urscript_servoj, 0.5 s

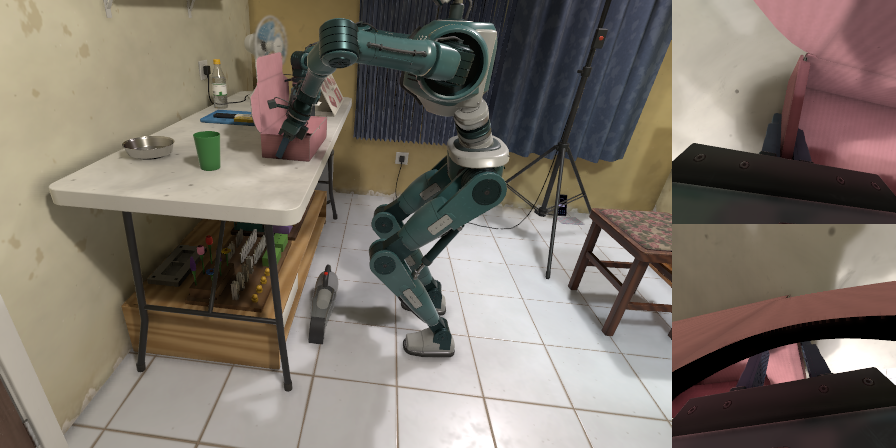R joints 98 30 -110 86 100 -71 55, 514 -131 801, 1 7 -100, -3 -100 -7, 44. L joints 101 32 -125 104 64 -53 83, 520 139 761, 43 -2 -90, -4 -100 0, 9. Torso joints 280. Base. Camera 202 1324 1153, 10 -88 -47, -99 -13 4
servoj([1.7054, 0.5235, -1.9208, 1.5021, 1.7504, -1.2380, 0.9556]) # right
rq_move(153) # right
servoj([1.7705, 0.5550, -2.1800, 1.8198, 1.1117, -0.9209, 1.4446]) # left
rq_move(234) # left
set_torso([0.280])
set_base([0.000, 0.000, 0.0000])

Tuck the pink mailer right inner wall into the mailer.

servoj([1.7198, 0.5418, -2.0368, 1.6670, 1.4751, -1.0863, 1.1907]) # right
rq_move(188) # right
servoj([1.7529, 0.5606, -2.1886, 1.8205, 1.0669, -0.9013, 1.4649]) # left
rq_move(255) # left
set_base([0.000, 0.000, 0.0003])
